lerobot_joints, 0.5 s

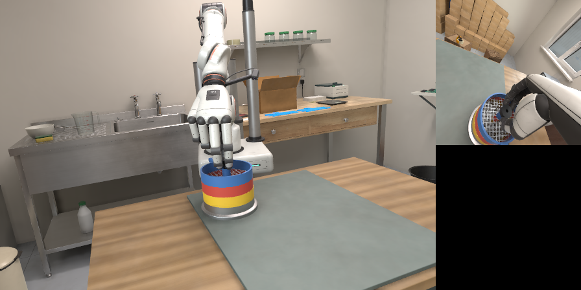R joints 4 -9 127 -15 28 5, 558 -26 143, 0 0 -100, 99 -17 0, 27, tips 20 43 176, 33 93 177, 9 90 177, -15 61 80, -31 60 72. Torso joints 505. Base. Camera 1316 -67 379, -97 3 -25, 6 99 -8
{"j1.pos": 4.0, "j2.pos": -8.8, "j3.pos": 127.4, "j4.pos": -15.3, "j5.pos": 28.5, "j6.pos": 4.8, "grip.pos": 20, "thumb_x.pos": 19.7, "thumb_y.pos": 43.1, "thumb_z.pos": 175.7, "index_x.pos": 33.2, "index_y.pos": 92.7, "index_z.pos": 177.3, "middle_x.pos": 8.5, "middle_y.pos": 89.5, "middle_z.pos": 177.1, "ring_x.pos": -14.8, "ring_y.pos": 61.1, "ring_z.pos": 79.5, "little_x.pos": -31.4, "little_y.pos": 59.9, "little_z.pos": 72.4, "t1.pos": 505.1, "forward.pos": 0.0, "left.pos": 0.0, "turn_left.pos": 0.0}

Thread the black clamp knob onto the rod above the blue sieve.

{"j1.pos": -4.8, "j2.pos": -6.5, "j3.pos": 125.1, "j4.pos": -48.8, "j5.pos": 43.6, "j6.pos": 52.6, "grip.pos": 9, "thumb_x.pos": 23.6, "thumb_y.pos": 51.2, "thumb_z.pos": 173.7, "index_x.pos": 32.9, "index_y.pos": 89.3, "index_z.pos": 176.5, "middle_x.pos": 8.4, "middle_y.pos": 85.0, "middle_z.pos": 175.7, "ring_x.pos": -15.1, "ring_y.pos": 61.6, "ring_z.pos": 79.2, "little_x.pos": -30.7, "little_y.pos": 59.7, "little_z.pos": 72.4, "t1.pos": 504.9, "forward.pos": -0.1, "left.pos": 0.1, "turn_left.pos": 0.0}
